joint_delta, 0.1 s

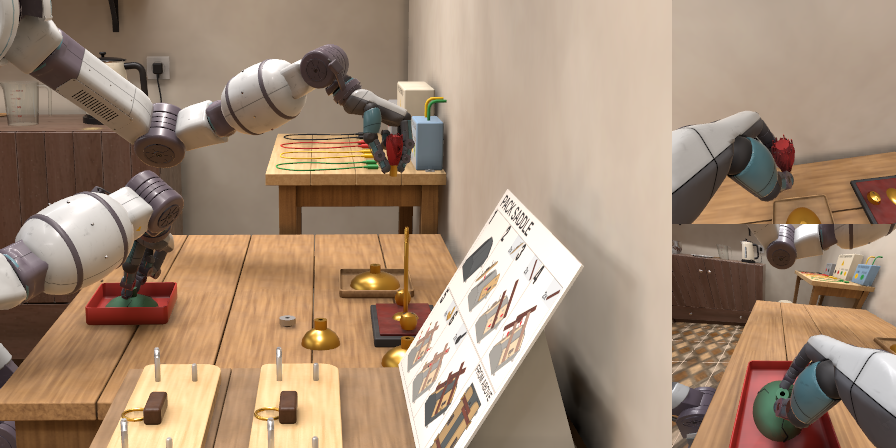R joints 19 34 -29 129 61 -76 -13, 337 -29 52, -37 18 -91, 42 91 0, 5, tips 21 41 153, 24 76 155, 9 56 79. L joints 68 29 -34 95 39 -73 48, 856 113 254, 4 -40 -91, -100 -9 -1, 0, tips 22 -45 152, 24 -74 154, 9 -56 78. Torso joints 466. Base. Camera 492 -1942 590, 12 97 -22, 99 -12 0

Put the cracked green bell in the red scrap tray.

R500500500501499500501501t500499500i500501500m500500500 Lt504479492i503519493m500500500 B500500500
